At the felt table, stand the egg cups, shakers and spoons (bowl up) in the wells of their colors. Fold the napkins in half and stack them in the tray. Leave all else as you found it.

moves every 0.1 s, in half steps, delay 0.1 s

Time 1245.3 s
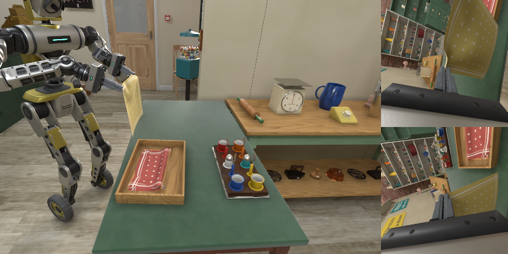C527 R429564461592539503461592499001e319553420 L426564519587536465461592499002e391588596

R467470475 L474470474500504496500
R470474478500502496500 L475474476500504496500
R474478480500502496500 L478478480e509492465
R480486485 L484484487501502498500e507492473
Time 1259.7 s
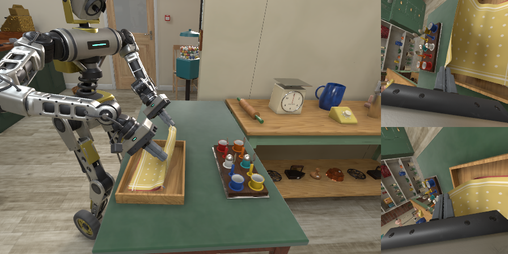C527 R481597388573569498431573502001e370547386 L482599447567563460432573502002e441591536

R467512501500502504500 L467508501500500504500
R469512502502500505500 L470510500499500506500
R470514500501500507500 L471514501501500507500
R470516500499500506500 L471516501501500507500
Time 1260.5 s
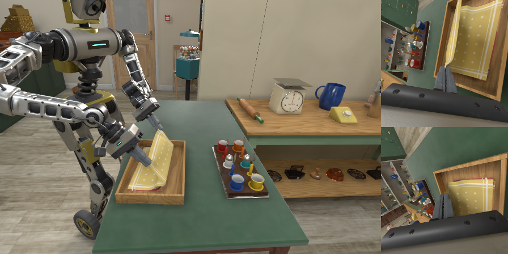C527 R467604388567575498426567504001e361546385 L469605447561568460426567503002e435594536

R476526500499500508500 L476524500500500509500
R478526499500500509500 L478524501501500507500
R478526501501500507500 L480526500501500507500
R478528501501500507500 L480528500499500508500e494504508
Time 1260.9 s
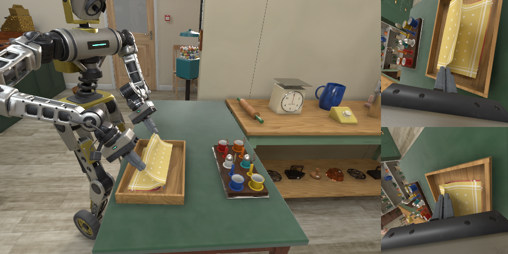C527 R463608388563578498422563503001e359546385 L465609447557572460423564503002e432595537

R480530500500500509500 L480526500499500508500
R483530499500500509500 L482528501501500507500
R484530502499500506500 L482530501501500507500
R484530502499500506500 L485530500499500506500
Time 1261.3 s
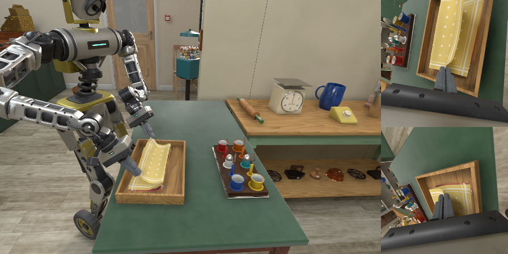C527 R458615388558581498419558504001e358546385 L460616447553575460419559503002e430596538

R487530501499500506500 L488528502499502506500
R489532500500500504500 L489530500499502506500
R491530500500500504500 L491528500500500504500
R491524500 L493524501501500503500
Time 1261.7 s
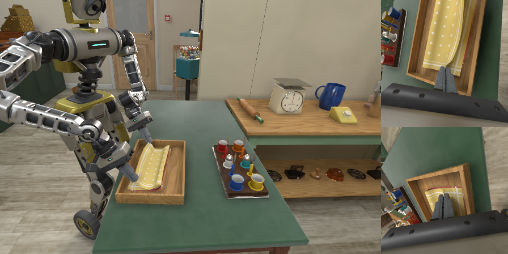C527 R455622389555584498417555504001e359548385 L458622447549577460417555504002e428597539

R494516499501500503500 L496516500501500503500
R496512500 L496512500
L498506499
hold
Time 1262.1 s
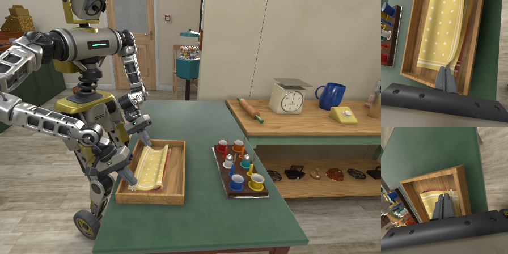C527 R454625389554584498416554504001e359549386 L457626447549578460416554504002e427598540

hold
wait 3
R503500499500500500510 L502498501500500500510
R507500499500500500515 L504496500500500500514
R509498500 L507496499
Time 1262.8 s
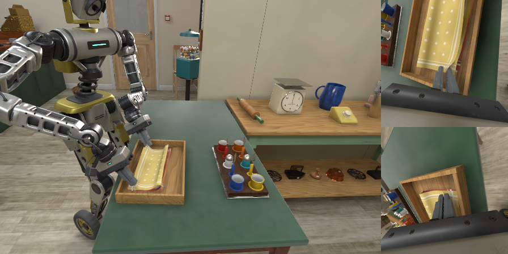C527 R454625389554584498416554504011e359550386 L457625447549578460416554504012e427598540

R506496501500500500504 L507496499500500500504
R504496500 L506496501
R503498497 L504496502
R500498491 L499498502
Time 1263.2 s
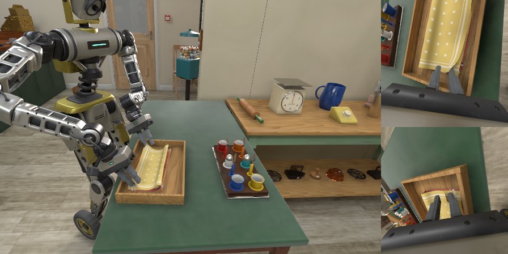C527 R456625389554584498416554504020e360550386 L458625447549578460416554504020e427597540

R497498488 L497500503
R493498486 L494500504
R493498486 L493498506
R493496486 L492496503
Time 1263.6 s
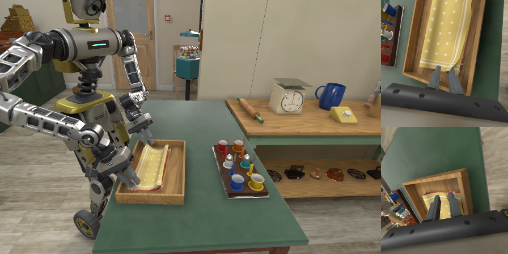C527 R455624386554584498416554504020e360549386 L458624448549578460416554504020e427598540

R494492489 L492492503
R491486492 L491486505
R488482493 L489482506
R486476492 L486478507
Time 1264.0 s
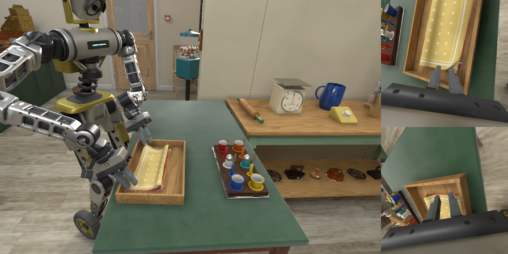C527 R454623384554584498416554504020e358548385 L456622449549578460416554504020e427598540

R486472492 L485472509
R486464492 L485464509
R488458493 L488458508
R492458494 L491458505
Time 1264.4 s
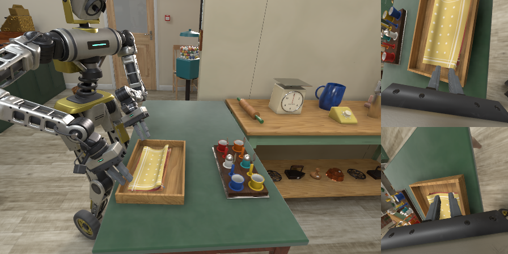C527 R451616382554584498416554504020e354545385 L453616451549578460416554504020e426598540

R494464498 L495464502
R498478499 L498478499
L500492500
hold
